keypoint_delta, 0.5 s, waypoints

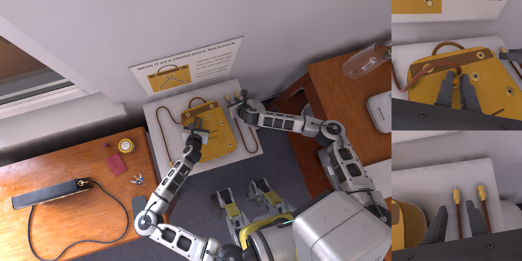R 184 1009 311, -25 79 57, 92 0 40, 32. L 12 949 197, 13 62 78, 99 0 -16, 13. Base. Camera 1065, 0 99 16, 100 0 0

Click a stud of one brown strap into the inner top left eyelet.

R500500500 L500513500487499502512499498
